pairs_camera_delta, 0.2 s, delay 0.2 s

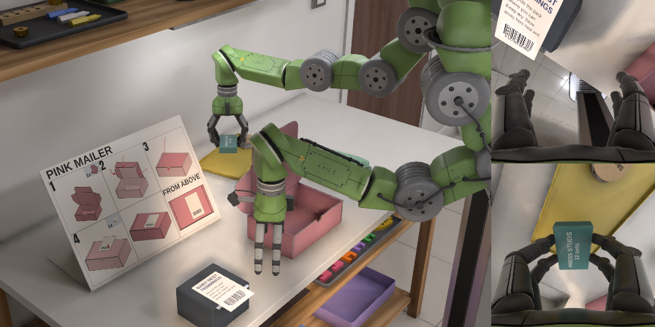R -54 -71 2009, 1 91 41, 100 -1 2, 48, tips 18 -31 146, 18 33 146, -18 32 146, -18 -32 146. L 53 185 1434, 0 88 48, 11 -48 87, 126, tips 18 74 147, 18 -74 147, -18 -74 147, -18 74 147. Base. Camera 993, 0 -88 -48

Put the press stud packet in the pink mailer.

R: position x=+11 y=-16 z=-47 rotation rx=+1.1 ry=-0.5 rz=+11.3 grip=-14 thumb thumb_x=+0 thumb_y=+17 thumb_z=-5 index index_x=+0 index_y=-26 index_z=-7 middle middle_x=+0 middle_y=-26 middle_z=-8 ring ring_x=+0 ring_y=+24 ring_z=-7 | L: position x=+0 y=+0 z=+0 rotation rx=+0.0 ry=-0.1 rz=+0.1 | base forward=+0 left=+0 turn_left=+0.0
